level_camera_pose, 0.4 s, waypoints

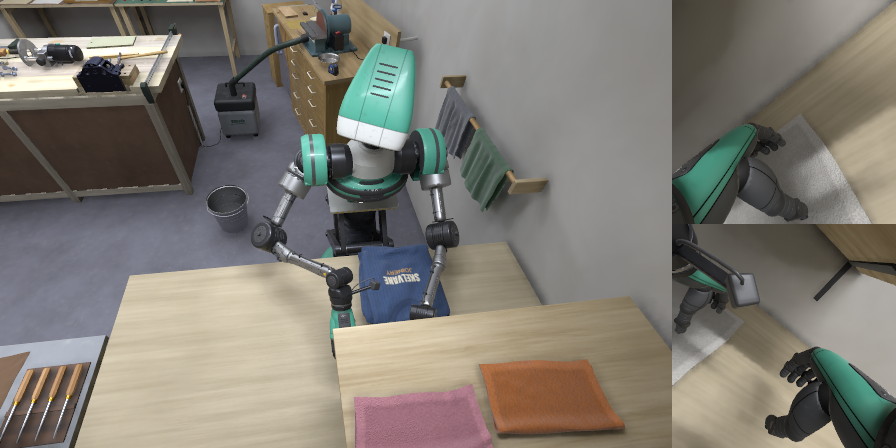R 60 993 357, 1 99 -11, 13 -11 -99, 55, tips 15 12 125, 21 82 125, 4 82 126, -13 82 122, -27 85 109. L 270 1069 288, 0 100 -4, -13 4 99, 84, tips 15 2 125, 21 -96 126, 4 -98 125, -12 -98 122, -28 -98 106. Base. Camera 1126, 2 77 64, 100 -2 0
R515748339501599489513489401055t500500500i500500500m500500500r500500500l500500500 L567767322500600496487504599084t500500500i500500500m500500500r500500500l500500500 B500500500

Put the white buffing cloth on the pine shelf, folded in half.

R522755332501600493513492401055i500499500l500500499 L582764325500600497485503599072t500495499i500507500m500508500r500507500l500509503
